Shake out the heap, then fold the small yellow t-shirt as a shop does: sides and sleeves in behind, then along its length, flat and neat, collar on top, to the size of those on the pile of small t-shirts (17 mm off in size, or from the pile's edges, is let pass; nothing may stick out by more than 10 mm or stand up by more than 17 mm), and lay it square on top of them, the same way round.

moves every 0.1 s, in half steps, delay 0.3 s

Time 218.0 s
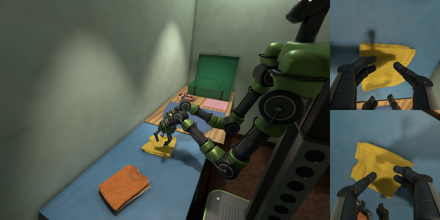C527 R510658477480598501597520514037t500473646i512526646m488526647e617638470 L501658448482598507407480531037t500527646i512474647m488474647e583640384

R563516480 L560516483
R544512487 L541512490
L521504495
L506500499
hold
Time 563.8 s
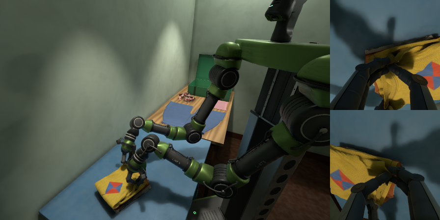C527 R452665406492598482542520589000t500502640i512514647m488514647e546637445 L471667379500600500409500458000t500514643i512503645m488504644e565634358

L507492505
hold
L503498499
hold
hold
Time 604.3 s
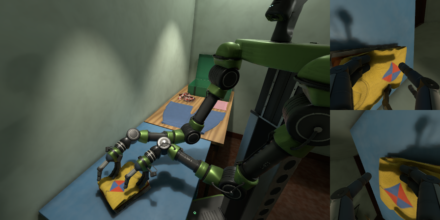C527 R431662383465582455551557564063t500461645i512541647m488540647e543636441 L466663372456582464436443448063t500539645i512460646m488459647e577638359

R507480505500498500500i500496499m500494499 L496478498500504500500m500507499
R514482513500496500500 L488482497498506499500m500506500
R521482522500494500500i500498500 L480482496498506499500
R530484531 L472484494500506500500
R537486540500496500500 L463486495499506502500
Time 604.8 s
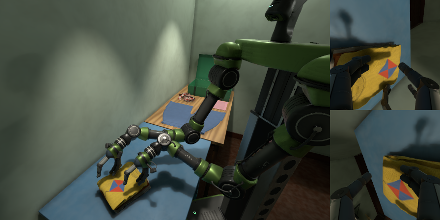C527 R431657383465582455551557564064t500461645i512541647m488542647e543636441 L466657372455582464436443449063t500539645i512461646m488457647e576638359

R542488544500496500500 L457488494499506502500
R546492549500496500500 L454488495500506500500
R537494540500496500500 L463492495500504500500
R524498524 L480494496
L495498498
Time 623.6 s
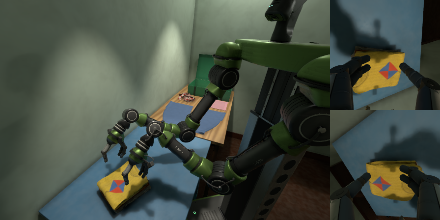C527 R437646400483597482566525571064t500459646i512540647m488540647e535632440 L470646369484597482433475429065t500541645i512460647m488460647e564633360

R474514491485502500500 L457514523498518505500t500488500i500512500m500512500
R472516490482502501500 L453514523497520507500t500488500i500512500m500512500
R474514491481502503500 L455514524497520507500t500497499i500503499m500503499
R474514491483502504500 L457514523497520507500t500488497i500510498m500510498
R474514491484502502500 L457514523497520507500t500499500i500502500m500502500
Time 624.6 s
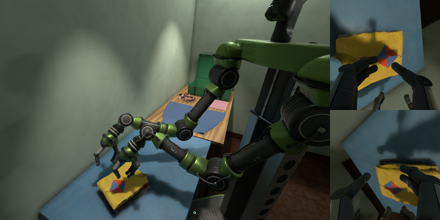C527 R427652396481591464567539563064t500459646i512540647m488540647e532630442 L454651377473595483421468447026t500521644i512478645m488479645e559630363

R474514489482502501500 L455514522497520507500i500497501
R473516488481502503500 L455514522497520507500
R473514488483502504500 L455514522497520507500
R474514491484502502500 L459512519498518505500
L472508514498512504500
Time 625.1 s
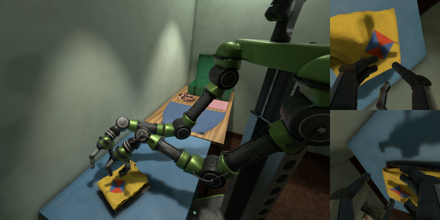C527 R421655394481587454568546558064t500459646i512540647m488540647e529628443 L445655381467593484416463459031t500524646i512477646m488477646e556628364

R495504498
L499500502501502503500
hold
hold
L503498497
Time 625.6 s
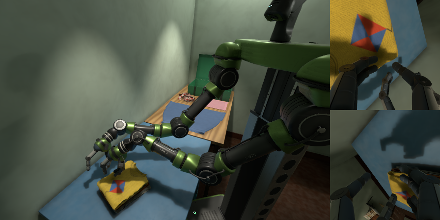C527 R416658393479581446568552552064t500459646i512540647m488540647e526626443 L437657385462592487414460470032t500525646i512476646m488476646e552625365

hold
R501504498 L503502499t500502500i500498500m500498500
R503512497499500502500 L503510499
R503518497 L501518498t500502500m500498500
R503522497 L501520498
R503520497 L501520498
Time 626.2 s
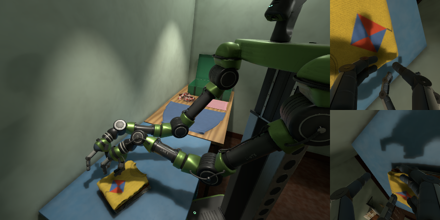C527 R416658392479581446568552552064t500459646i512540647m488540647e526626443 L437657385461591487414459470033t500526646i512475646m488475646e553625365

R503520497 L500516500500502500500
R503516497 L503516499
R503514497 L503514499
R503512497 L503512499
R503512497 L503510499
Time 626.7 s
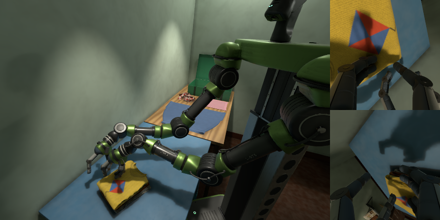C527 R416663392479581445568553552064t500459646i512540647m488540647e526627443 L436662385461591487414459470036t500527646i512474647m488474646e553625365

R503510497 L503510499
R503508497 L503510499
hold
L501502498
hold
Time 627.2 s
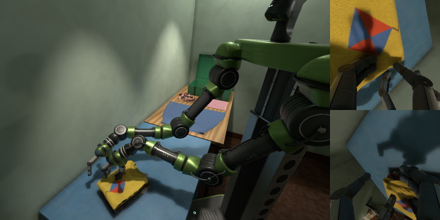C527 R417666392479581445568553552064t500459646i512540647m488540647e526627443 L436665385462591487413459471036t500527646i512475646m488474646e553626364

hold
R503498499 L503500499i500499501m500499501
hold
R504498500
R508498501 Li500499500
R511498500
R513498501 Li500498500m500498500
R511498500
R509498500 L500500500
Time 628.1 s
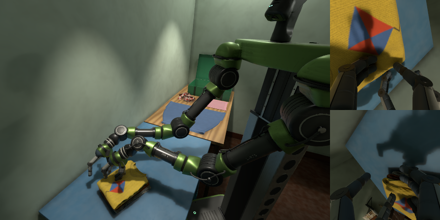C527 R417667392479581445568553552064t500459646i512540647m488540647e527627443 L436666385462591487413460471035t500527646i512475647m488475647e553626364

R505498498 L497500501
R506498496 L497500503m500498501
L498500504m500498501
R504498495 L498500504
R504498495 L498500504
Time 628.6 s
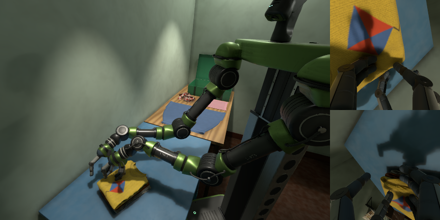C527 R419667392479581445568553552064t500459646i512540647m488540647e529628443 L436666386462591487413460471036t500527646i512474647m488474646e553625364

L497500503
R505498498 L498500504
hold
Lm500499500
hold
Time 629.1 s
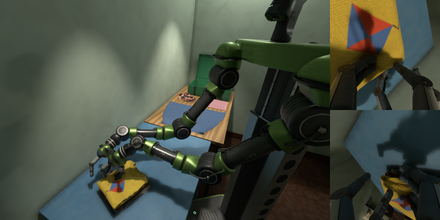C527 R419667391479581445568553552064t500459646i512540647m488540647e529628443 L435666386462591487413460471036t500527646i512474647m488474647e552625365

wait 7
L500490500
L500482500
L500474500
L503472499i500501500
R499498502 L503470497i500501500m500501500
R493496506 L506470496
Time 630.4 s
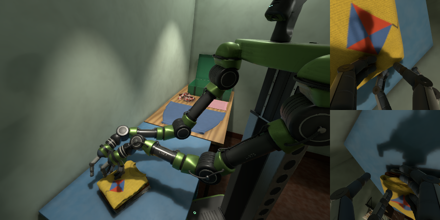C527 R420667391479581445568553552064t500459646i512540647m488540647e529629443 L435665387462591487413460471037t500527646i512473647m488474647e551624365

R490496509 L508470492
R489494510 L510470491
R494486508 L514472489
R499474506 L516474488
R504462502 L522476484
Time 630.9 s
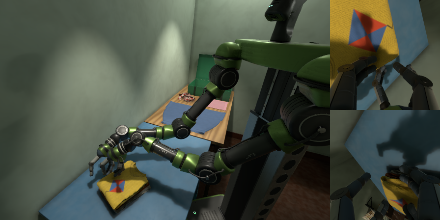C527 R418667392479581445568553552064t500459646i512540647m488540647e528628443 L435659386461591487413459471036t500527646i512474647m488474647e552624365

R506454501 L528476482
R506452501 L533478480
R506452501502500501500 L536480479500498500500
R507458503509500500500 L540482478502488496500
R514462504518498499500 L543482477503478493500
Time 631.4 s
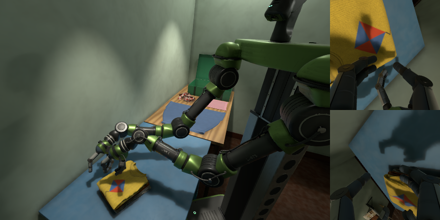C527 R417661394479581445568553552064t500459646i512540647m488540647e528628444 L439653384461591487413459471036t500527646i512474647m488474647e554627364

R522468505525498498500 L547484477504470491500
R530470507527498499500 L550484476507468490500
R537472510527498499500 L554484476507468490500
R545472511527496499500 L560486474507468490500
R551476514528496497500 L567488472504468491500
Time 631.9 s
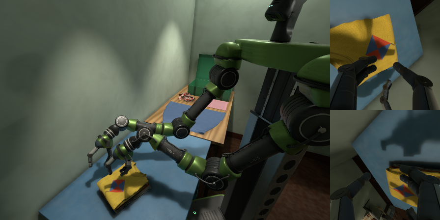C527 R419653394479584451567549555064t500459646i512540647m488540647e528628443 L446650379465592486415462463036t500527646i512474647m488474647e558629362

R556480516528496497500 L569488471504468491500
R560482518528498497500 L575490469505468489500
R561484516525498498500 L572490470507470490500
R545490511519498497500 L554494478503478493500
L527496488502488496500
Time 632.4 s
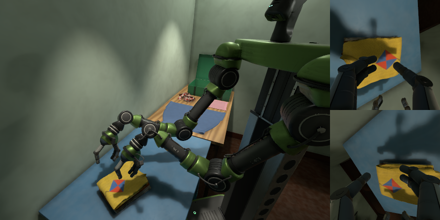C527 R429647398482594471567534566064t500459646i512540647m488540647e531630441 L461647373476596482426470440036t500527646i512474647m488474647e561631362

L508498497
hold
R500498500
hold
hold
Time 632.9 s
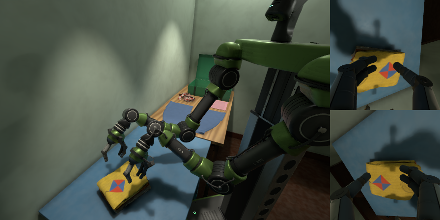C527 R437646400483597482566525571064t500459646i512540647m488540647e535632440 L471646369483597482434475429036t500527646i512474647m488474647e563633361

R507482505t500491500i500508500m500508500 L509482500t500508500i500492500m500492500
R510466513t500483500i500517500m500516500 L515466500t500516500i500484500m500484500
R513454521t500476500i500524500m500523500 L524454500t500523500i500477500m500477500
R516454524t500480500i500520500m500519500 L528454501t500526500i500474500m500474500
R517456527i500512499m500513499 L530458500t500527500i500475500m500475500
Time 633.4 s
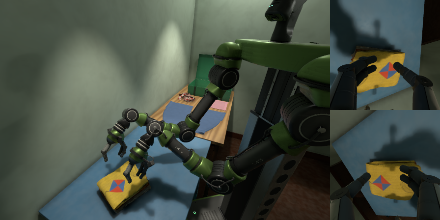C527 R437646401483597482566524571065t500459646i512540647m488541647e535632440 L471646369484597482434476429037t500527646i512474647m488474647e563632361

R518460528i500505499 L532462501t500519499i500480499m500480499
R519464530500502500500 L535466500500506500500
R520468533500506500500m500501500 L539468500500510500500
R523468538500508500500 L544470500500514500500
R525470542500508500500 L548470501500514500500
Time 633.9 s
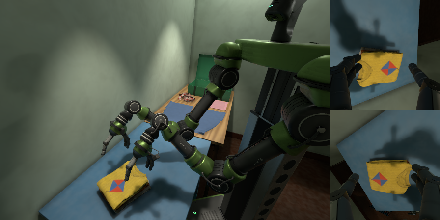C527 R440637405483597482566525571118t500432646i512566647m488566647e534631442 L476636369483597482434475429106t500563647i512440648m488440648e564632362

R528470545500508500500 L549470502500514500500
R529472548501508498500 L552472501501514498500
R530472550501510498500 L556474503501514498500
R531474553502508501500 L558474502500514500500
R532476556502508501500 L563476501498514499500
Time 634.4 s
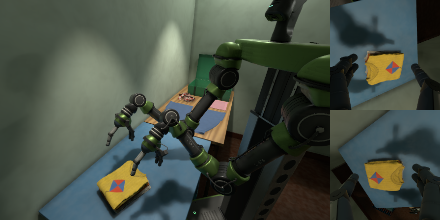C527 R445629415482597483570525567120t500431646i512568647m488568646e535632445 L485629370481597484428475435120t500569645i512432647m488432646e568635361

R535476559500508500500 L565476502498514499500
R538478563501510498500 L569480502500514500500
R538480567500510500500 L571482503500514500500
R539482570500508500500 L575484503501514498500
R541484570500508500500 L577484503501514498500
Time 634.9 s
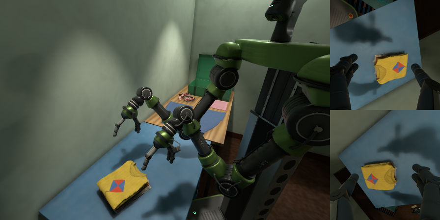C527 R451624427481597484574525563120t500431646i512568647m488568646e537634449 L498623370480597485421475444120t500569645i512432646m488432646e574637360

R544486574501508498500 L582486503501514498500
R543488571501508498500 L579488504500514500500
R530492550 L556494501
R516496524
hold
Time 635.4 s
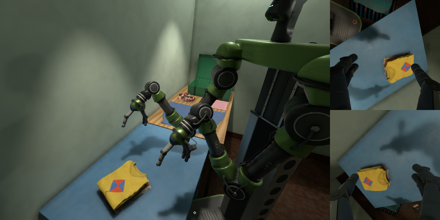C527 R460620443480597485578525557120t500431646i512568647m488568646e541635455 L514620371479597488415476453120t500569645i512432646m488432646e583640358

L501500498
R501498498
hold
hold
hold
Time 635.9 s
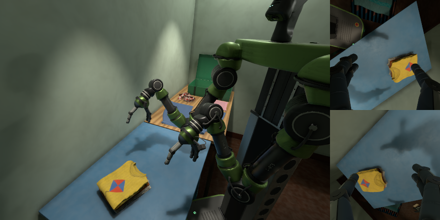C527 R464619449480597486579524556120t500431646i512568647m488568646e543636457 L521619371478597489414476456120t500569645i512432646m488432646e587641356

hold
hold
hold
hold
hold
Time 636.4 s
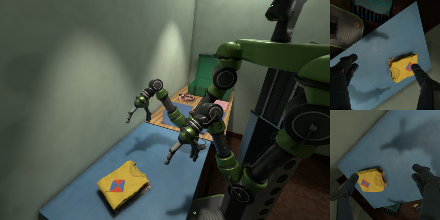C527 R464619449480597486579524556120t500431646i512568647m488568646e543636457 L521619372478597489414476456120t500569645i512432646m488432646e586641356

hold
hold
hold
hold
hold
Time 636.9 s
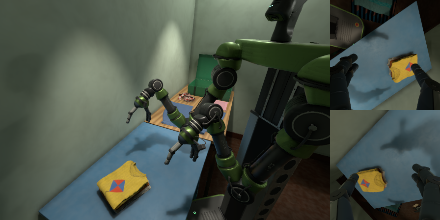C527 R464619449480597486579524556120t500431646i512568647m488568646e543636457 L521619372478597489414476456120t500569645i512432646m488432646e586641357

done
